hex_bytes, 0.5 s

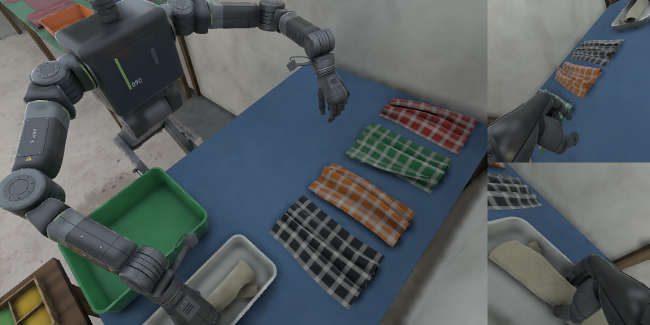R -165 714 101, 1 100 -1, 78 -2 -62, 33, tips 17 7 125, 22 56 126, 4 54 127, -13 52 122, -28 72 109. L 200 632 663, 0 100 0, -39 0 92, 14, tips 15 -26 124, 15 -67 126, 6 -43 74, -10 -41 66, -22 -39 59. Base. Camera 740, -9 79 61, 99 12 0

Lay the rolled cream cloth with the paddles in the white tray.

8077FD840800800800CD7800800800800800800800800800800800800800800800800800800800800800DB3800800800800800800800800800800800800800800800800800800
